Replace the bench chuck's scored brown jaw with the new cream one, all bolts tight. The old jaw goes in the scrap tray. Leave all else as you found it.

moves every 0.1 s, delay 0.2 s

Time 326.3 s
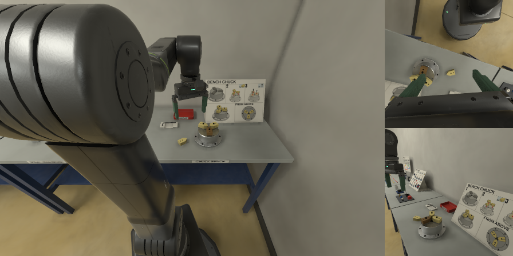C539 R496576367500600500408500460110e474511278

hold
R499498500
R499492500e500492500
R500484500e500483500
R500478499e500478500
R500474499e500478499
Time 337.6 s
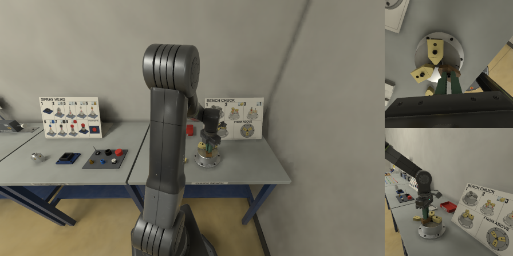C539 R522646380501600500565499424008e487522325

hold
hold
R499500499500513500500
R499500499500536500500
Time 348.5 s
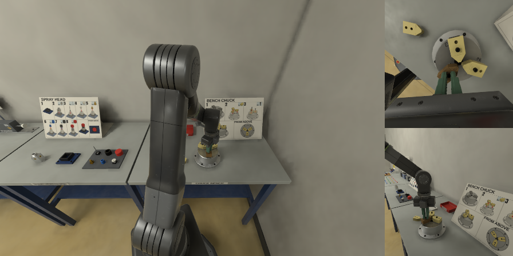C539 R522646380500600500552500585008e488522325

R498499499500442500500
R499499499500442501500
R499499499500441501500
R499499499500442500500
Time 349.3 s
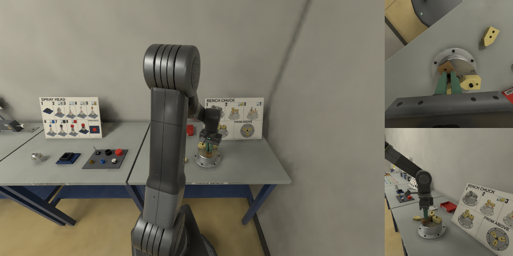C539 R522646380500600500407500537008e488522325

R499499499500441500500
R499499499500441500500
R499499499500442500500
R499499499500442500500
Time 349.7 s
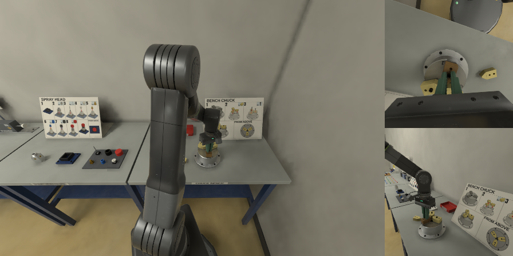C539 R522646380500600500412500452008e488522325

R499499499500442500500
R499499499500442500500
R499499499500442500500
R499499499500442500500
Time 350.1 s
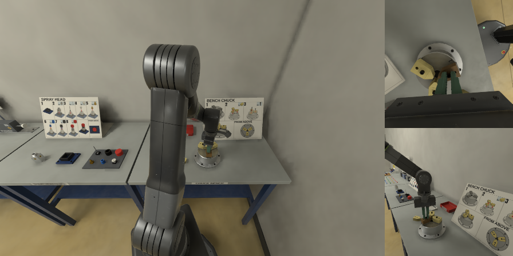C539 R522646380500600500480500402008e488522325

R499499499500442500500
R499499499500455500510
R499499499500478500508
R499499499500494500500
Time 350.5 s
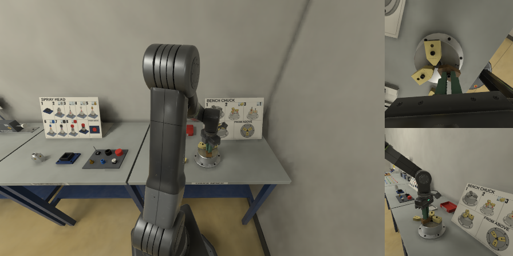C539 R522646380501600500560500420008e488522325

hold
hold
hold
R499499499500513500500
R499499499500536500500
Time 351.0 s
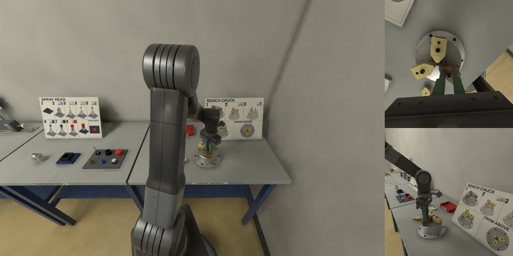C539 R522646380501600500569500428016e488521325

R499499499500553500500
R500500499500558500500
R500500499500558500500
R499500499500558500500
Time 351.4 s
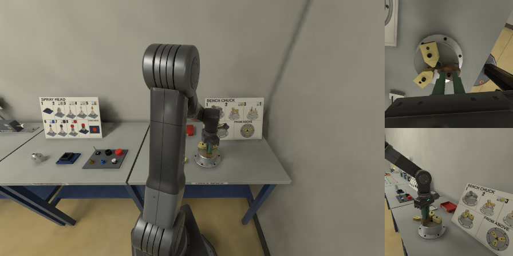C539 R522646380500600500529500404016e488521325

R499499499500558500500
R499499499500558499500
R499499499500558499500
R499500499500558500500
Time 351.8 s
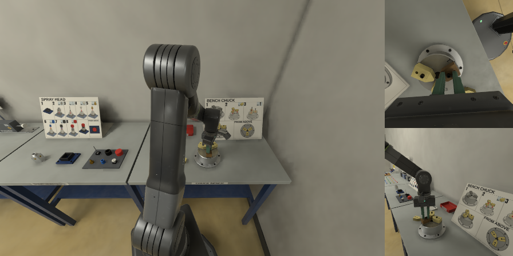C539 R522646380500600500446500416016e488522325

R499500499500558500500
R500499499500558500500
R499499499500558500500
R499499500500559500500
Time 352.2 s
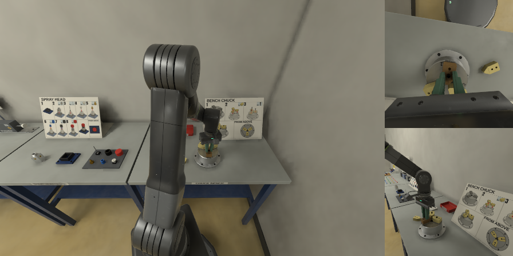C539 R522646380500600500401500487016e488522325

R499500500500559500500
R499500499500558500500
R500500498500558500500
R500499499500558500500
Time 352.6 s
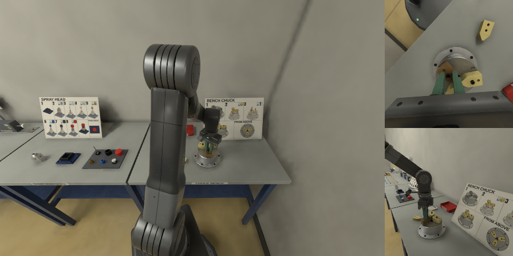C539 R521646380500600500427500568016e488522325

R499499499500558499500
R499499499500558499500
R499499499501558500500
R500500500501558500500
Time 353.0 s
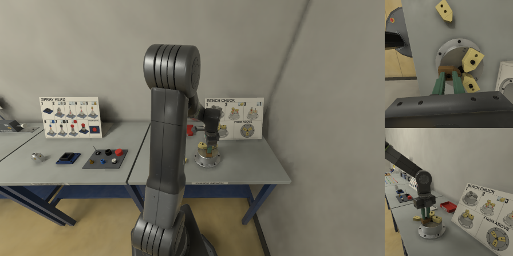C539 R522646380500600500505500600016e488522325

R500500499500558500500
R499499499500558500500
R499499499500546500500
R499499499500522500500
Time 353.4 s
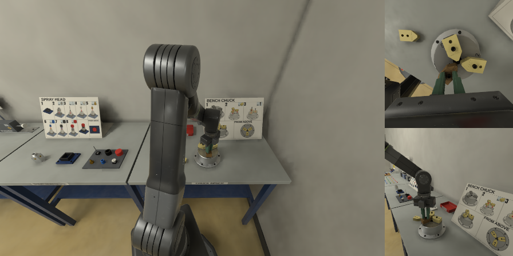C539 R522647380500600500580500561016e488522325

hold
R499499499500500499500
hold
R499500499500500500500
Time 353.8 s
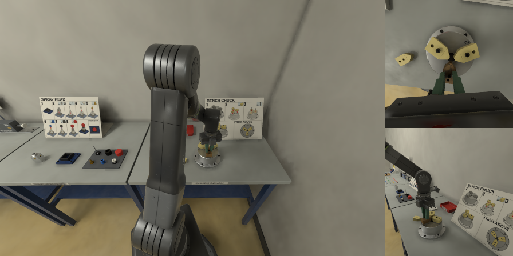C539 R522646380500600500597500523016e488522325

R500500500500500500484
hold
R499499499
hold
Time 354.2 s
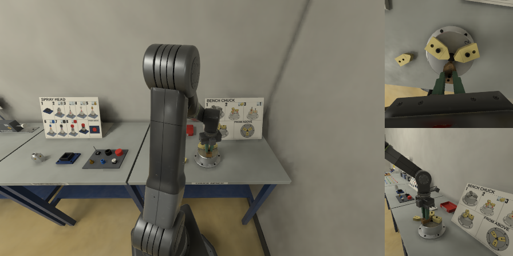C539 R522646380500600500597500523016e488522325

hold
hold
R499499499500487500500
R499499499500464500500
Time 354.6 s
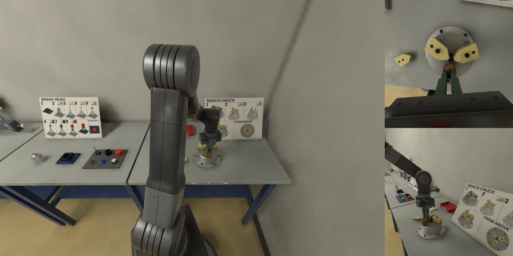C539 R522646380500600500597500523008e488522325

R499499499500448500500
R499499499500443501500
R499499499500442501500
R499499499500442500500
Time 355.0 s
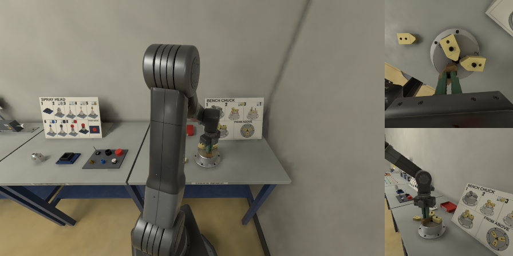C539 R522646380500600500570500572008e488522325

R499499499500441500500
R499499499500441500500
R499499499500442500500
R499499499500442500500
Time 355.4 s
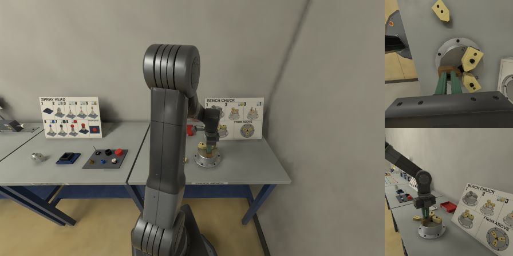C539 R522646380500600500489500599008e488522325

R499499499500442500500
R499499499500442500500
R499499500500442500500
R499499500500442500500
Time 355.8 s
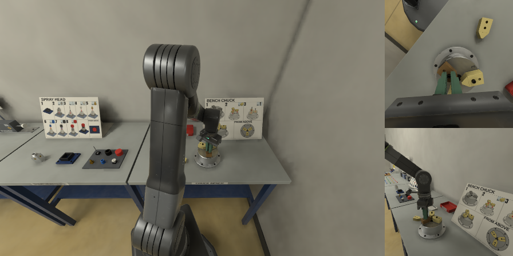C539 R522646380500600500417500556008e488522325

R499499500500442500500
R499499500500442500500
R499499500500441500500
R498499500500441501500
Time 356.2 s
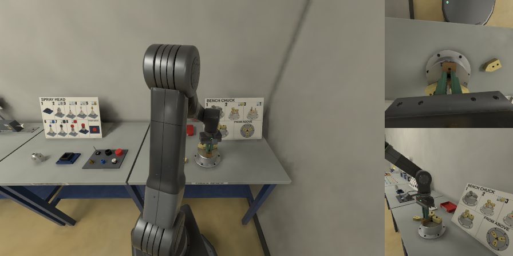C539 R522646380500600500404500473008e488522325

R498499500500442501500
R498499499500442500500
R498499499501442500500
R498499499500442501500
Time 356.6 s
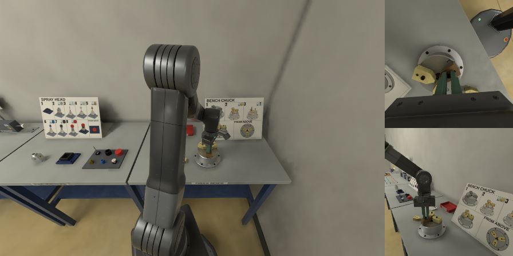C539 R522646380500600499459500409008e488522325

R498499499500442501500
R498499499500442500500
R498499499500455500510
R498499499500478500507
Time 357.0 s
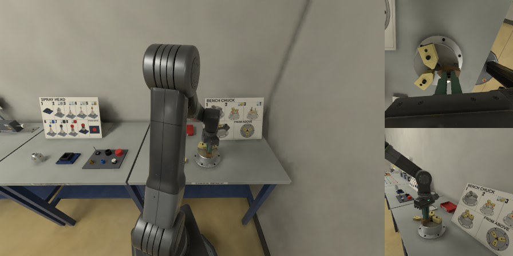C539 R522646380500600500544500410008e488522325

R498499499500494501500
hold
hold
hold
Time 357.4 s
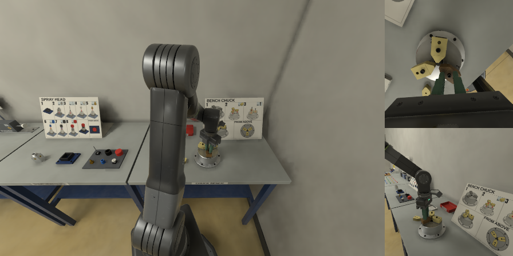C539 R521646380500600500569500428018e488521325

R500499499500513500500
R500499499500536500500
R499499499500553499500
R499499499500558499500
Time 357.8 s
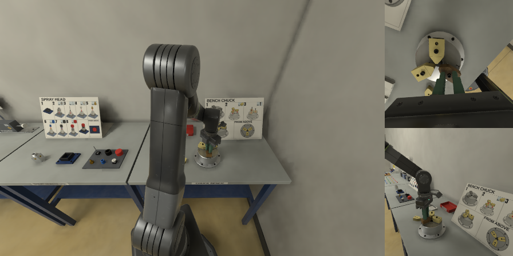C539 R522646380500600500558500418015e488522325

R499499499500558500500
R499500499500558500500
R499500499500558500500
R499499499500558500500
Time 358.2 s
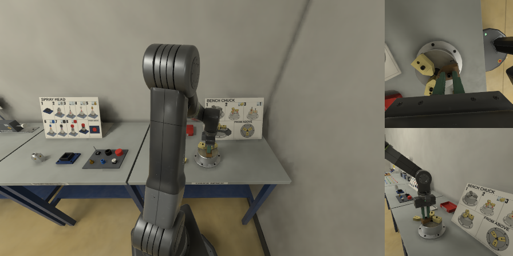C539 R522646380500600500476500403015e488521325

R500499499500558500500
R500499499500558500500
R499500499500558500500
R499500499500559500500
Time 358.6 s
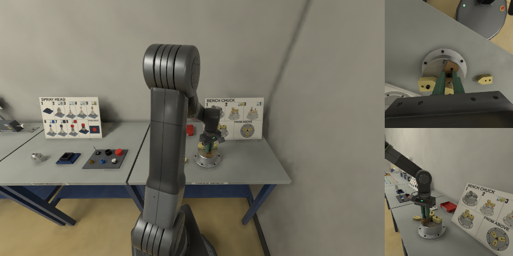C539 R522646380500600500410500456015e488522325

R499499499500559500500
R499499499500558500500
R499499499500558500500
R499500499500558500500
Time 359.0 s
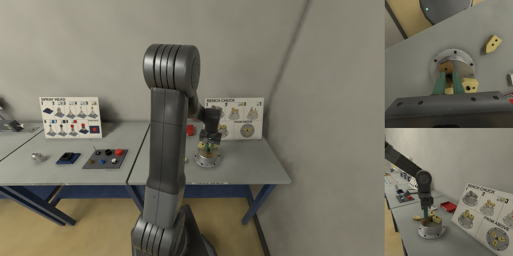C539 R522646380500600500409500541015e488522325

R500499499500558500500
R500499499500558500500
R499499499500558500500
R499500499500558500500
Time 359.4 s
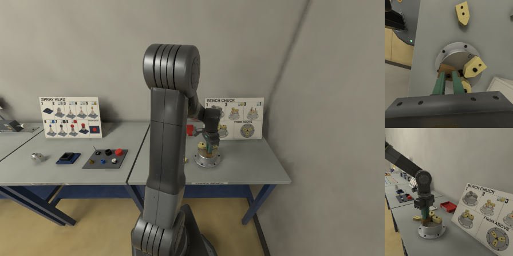C539 R522646380499600500473500596015e488522325

R499500499500558500500
R500499499500558500500
R500499499500558499500
R499499499500558499500
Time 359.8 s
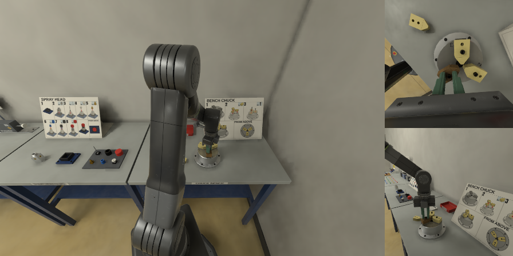C539 R521646380499600500556500583015e488522325

R499499499500545500500
R499499500500522500500
R499500500500506500500
R499500499
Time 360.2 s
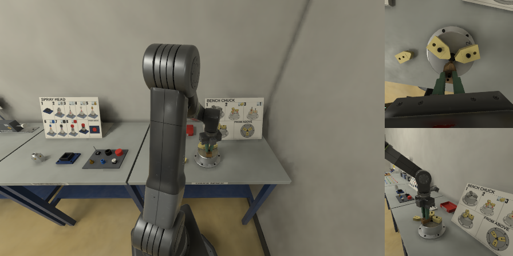C539 R522646380500600500597500525015e488521325

hold
hold
R499499499500500500484
hold
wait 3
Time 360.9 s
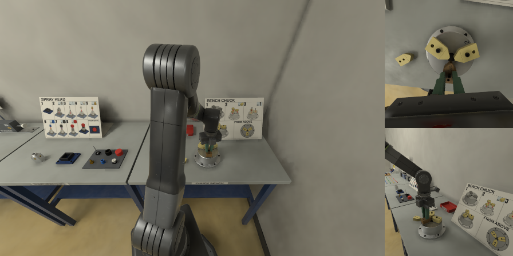C539 R521646380500600500597500523015e488522325

hold
R499499499500496500500
R499499499500476500500
R499499499500454500500
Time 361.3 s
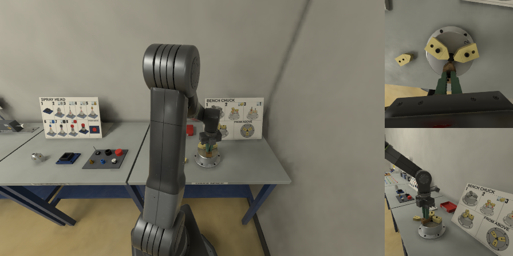C539 R522646380500600500597500524008e488521325

R499499499500443500500
R499499499500441500500
R499499499500442501500
R499499499500442501500
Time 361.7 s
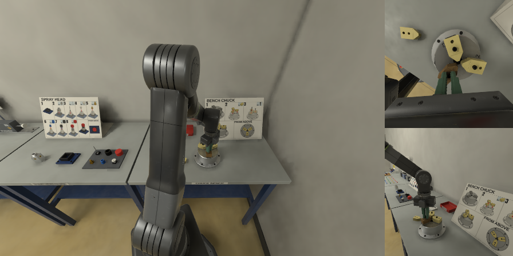C539 R522646380500600500561500580008e488521325

R499499499500441500500
R499499499500441500500
R499499499500442500500
R499499499500442501500
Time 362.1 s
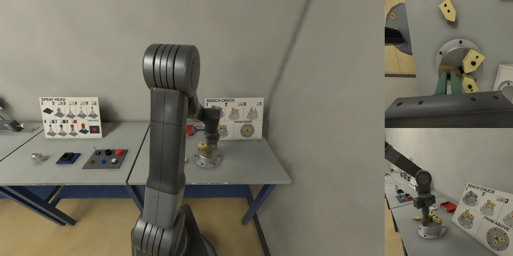C539 R522646380500600500477500597008e488521325

R499499499500441501500
R499499499500441500500
R499499499500441500500
R499499499500442500500
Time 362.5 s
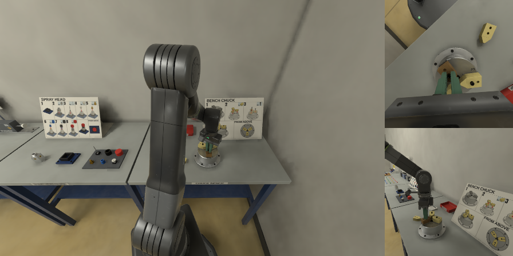C539 R522646380499600500411500545008e488522325

R499499499500442500500
R499499499500441500500
R499499499500441500500
R499498499500442500500
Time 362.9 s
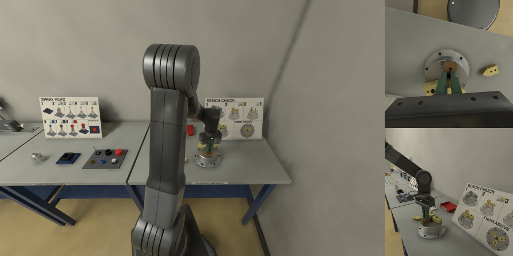C539 R522646380500600499408500460008e488522325

R499498499500442501500
R498497499500441501500
R499497499500441500500
R499498499500445500500
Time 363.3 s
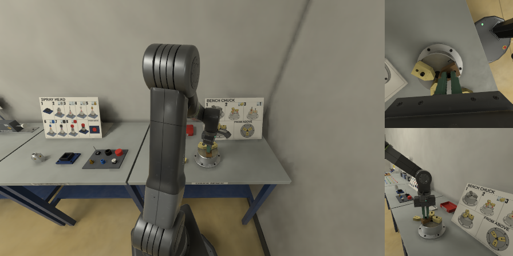C539 R522646380500600499472499404008e488521325

R499499500500466500500
R500500500501488500500
hold
R499499498500500500500
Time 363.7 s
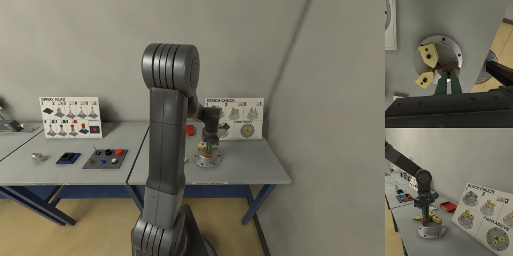C539 R522645380500600500534499406008e487521324

hold
R499498499
R500492499
R500484499
R499480499
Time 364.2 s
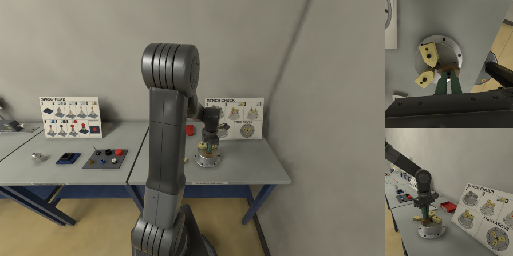C539 R522645380500600500535500406008e487521324

R498478499
R492476499500503500500
R483476499500507500500
R468488498500512500500
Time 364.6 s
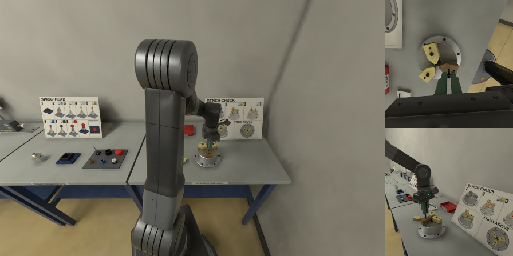C539 R521637380500600500535500406008e486519319

R456502498500517500500
R451509498500519500500
R451512498500519500500
R454517498500519501500
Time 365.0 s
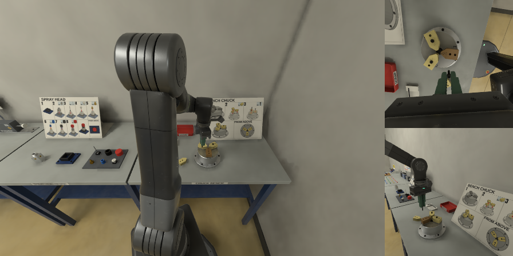C539 R509632380501600500518500402008e480516313

R458523497500517501500
R467531498500513501500
R477536499500509500500
R488533499500505500500
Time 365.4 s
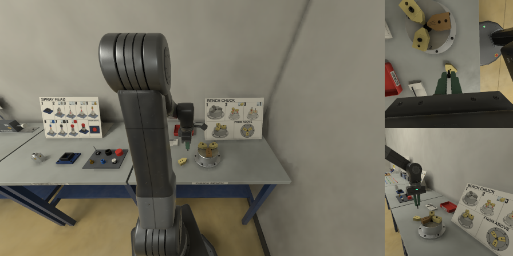C539 R489640379501600499490500400008e474517315

R495524499
R499513498
hold
hold
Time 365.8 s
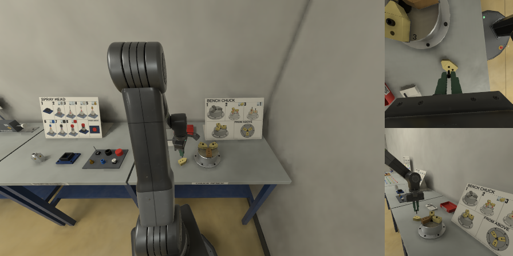C539 R483653379501600499482499402008e471521325

hold
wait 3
R501500500
hold
hold
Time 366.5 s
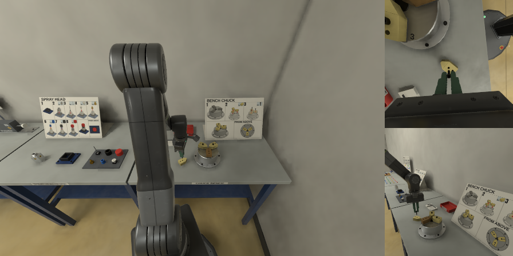C539 R483655379500600499482499402008e471521326

hold
R500500499
R500503499
R500505499
R500505499
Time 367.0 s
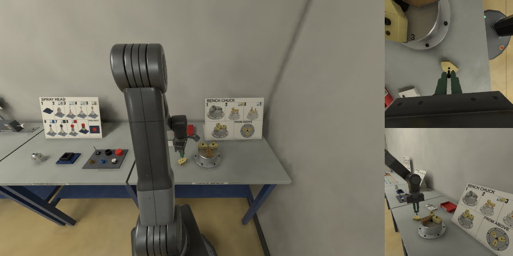C539 R483655379500600499482499402008e471521326

R500505499501501500500
R500505499
R500505499
R499505499
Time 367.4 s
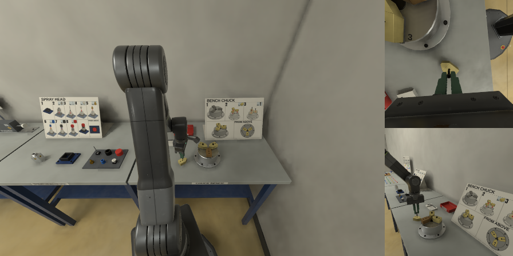C539 R483658379500600500481500402008e471522328

R499505499
R500505499
R500505499
R500505499
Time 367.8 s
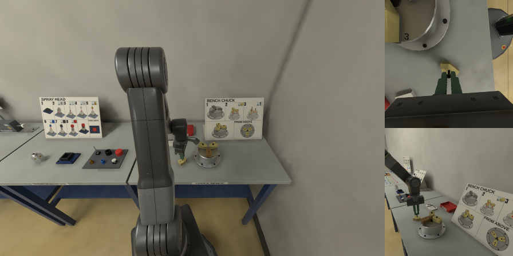C539 R483660379500600500481500402008e470523330

R500505499
R500505499
R500505499
R500505499
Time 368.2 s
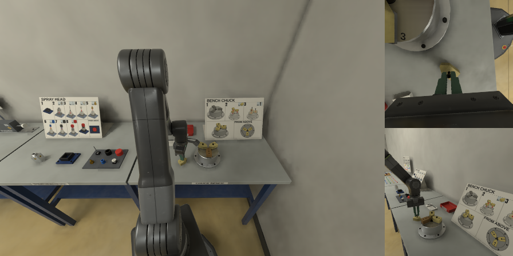C539 R483662379500600500481500402008e470525332

R500504500
hold
hold
hold
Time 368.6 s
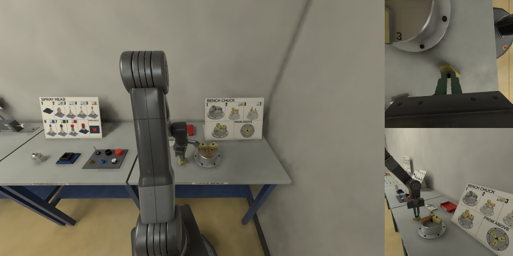C539 R483665379500600500481500402008e470526334

R500500499500500500510
hold
hold
R499499499
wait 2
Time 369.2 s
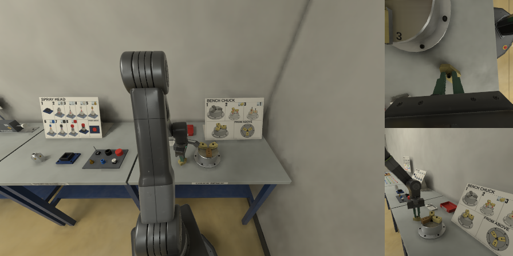C539 R483665379500600500481500402019e470526335

R500493498
R501483498
R506473494500505500500
R514467487500515500500
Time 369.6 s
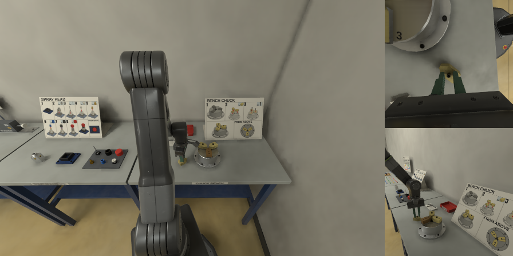C539 R483664379500600500481500402018e470525333

R523469479500525500500
R531476473500532500500
R535481470500536500529
R536483469500537500500
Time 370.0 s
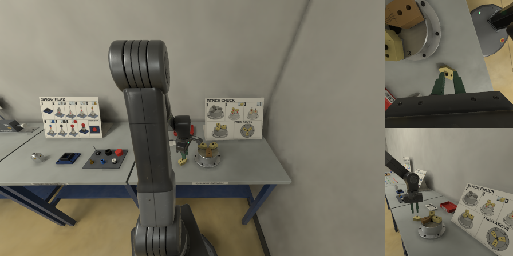C539 R489651374500600500461500408018e474519320

R537482476500538500500
R539481487499540500500
R536483505499538499500
R530487526499531499500
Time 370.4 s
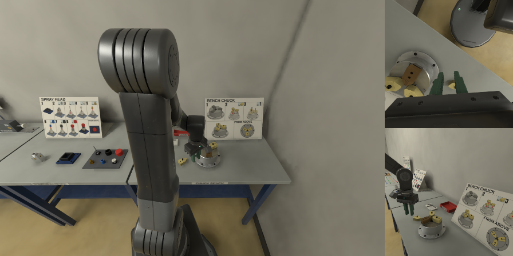C539 R505643362499600500419500442035e479515308

R523493539500524499500
R519500542500519500500
R513508533500513500500
R507516518500507499500
